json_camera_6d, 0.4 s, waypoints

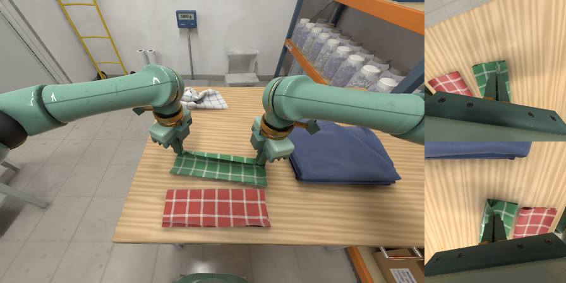R 141 52 458, -1 64 77, 24 75 -62, 2. L -105 22 485, 0 65 76, 51 -65 56, 2. Base. Head 0 50. Camera 1250, 0 -64 -77
{"right": {"position": [0.141, 0.052, 0.458], "rotation": [0.971, -0.179, 0.160, 0.240, 0.748, -0.619], "gripper": 0.002}, "left": {"position": [-0.105, 0.022, 0.485], "rotation": [-0.858, -0.391, 0.334, 0.514, -0.651, 0.558], "gripper": 0.002}, "base": [0.000, 0.000, 0.000], "head": [0.001, 0.872]}

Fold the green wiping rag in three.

{"right": {"position": [0.138, 0.076, 0.460], "rotation": [0.883, -0.359, 0.304, 0.470, 0.677, -0.567], "gripper": 0.004}, "left": {"position": [-0.107, 0.046, 0.486], "rotation": [-0.708, -0.538, 0.458, 0.706, -0.537, 0.461], "gripper": 0.004}, "base": [0.000, 0.001, 0.000], "head": [0.001, 0.872]}
